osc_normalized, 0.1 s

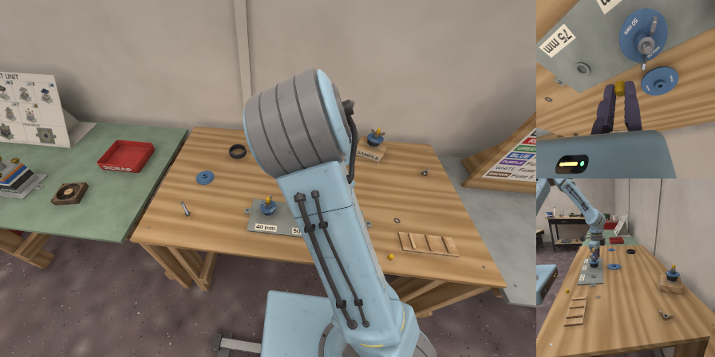R 447 81 99, 0 0 -100, 29 96 0, 14. Base. Camera 17 194 653, 65 8 -76, 12 -99 0

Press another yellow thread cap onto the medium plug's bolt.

[-0.027, 0.057, 0.021, -0.007, -0.002, 0.012, 0.99, 0.000, 0.000, 0.000]
